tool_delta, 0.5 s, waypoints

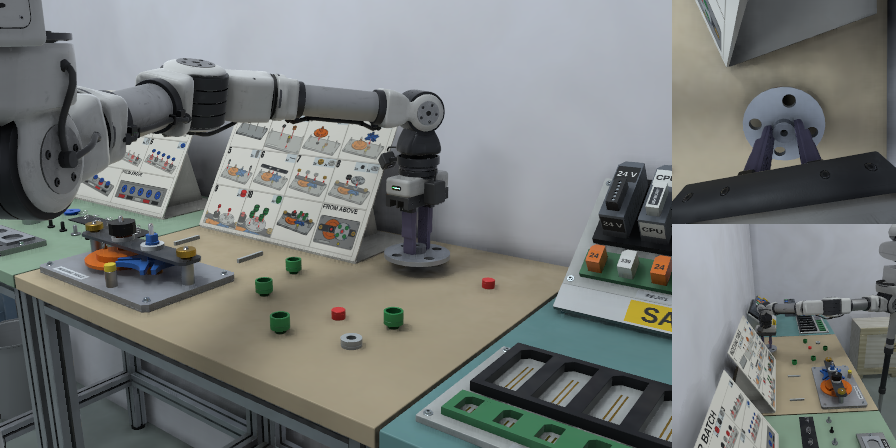R 132 325 1072, 0 100 1, 69 0 72, 29. Base. Camera 368, 0 26 97, 100 2 0

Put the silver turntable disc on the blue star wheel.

R547385464501500509491 B500500500
